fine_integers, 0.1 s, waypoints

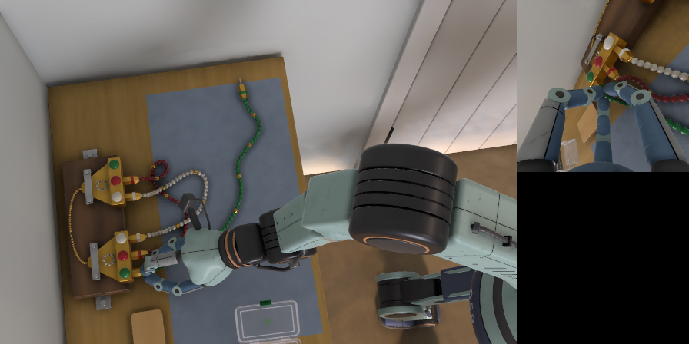R 571 -117 39, 86 3 -51, -51 -1 -86, 3, tips 0 -7 141, 9 6 147, -8 6 146. Base. Camera 430 125 1299, -4 -29 -96, -99 10 1
57050,-11704,3872,-16048,15593,-8852,265,0,-742,14124,910,621,14672,-760,578,14591,0,0,0

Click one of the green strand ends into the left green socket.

57539,-11756,3363,-16140,15476,-8848,4854,0,2063,11944,-3399,-1937,9581,3323,-1979,9698,19,0,1
